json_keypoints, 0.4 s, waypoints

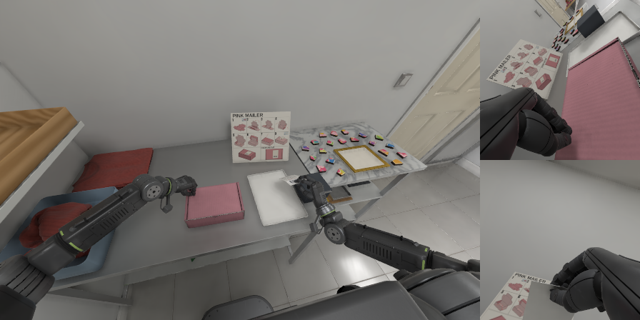R 457 -320 1012, 86 40 -32, 43 -20 88, 0, tips 12 37 103, 19 45 105, 5 50 104, -8 36 47, -18 35 43. L 537 96 954, 15 -7 -99, -49 86 -14, 0, tips 12 -33 104, 18 -40 105, 3 -41 104, -11 -42 102, -23 -44 92. Base. Camera 133 -18 1520, 69 -15 -71, -21 -98 0
{"right": {"points": [354.6, -368.1, 1051.2, 453.1, -317.7, 1003.4, 461.6, -321.7, 1021.0], "thumb": [12.4, 37.4, 103.4], "index": [19.3, 45.3, 105.3], "middle": [4.8, 49.5, 103.7], "ring": [-8.2, 35.7, 47.2], "little": [-18.3, 34.7, 42.7]}, "left": {"points": [518.2, 104.3, 1072.0, 531.9, 104.5, 952.4, 541.7, 87.3, 955.1], "thumb": [11.6, -33.1, 104.0], "index": [17.8, -40.4, 104.9], "middle": [3.4, -40.7, 104.4], "ring": [-10.6, -42.0, 101.8], "little": [-23.2, -43.9, 91.7]}, "base": [0.0, 0.0, 0.000]}

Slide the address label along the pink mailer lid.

{"right": {"points": [363.9, -247.5, 1040.5, 469.5, -200.1, 1007.4, 475.9, -206.0, 1025.4], "thumb": [13.5, 43.9, 101.2], "index": [18.3, 39.3, 103.3], "middle": [4.8, 45.5, 102.7], "ring": [-8.1, 34.9, 47.0], "little": [-17.8, 33.7, 43.4]}, "left": {"points": [517.6, 104.1, 1072.0, 531.6, 104.3, 952.4, 541.5, 86.8, 955.2], "thumb": [12.7, -37.0, 102.6], "index": [17.7, -40.4, 104.6], "middle": [3.5, -39.7, 104.4], "ring": [-10.5, -41.9, 101.7], "little": [-23.2, -43.3, 91.7]}, "base": [0.5, -0.5, 0.000]}
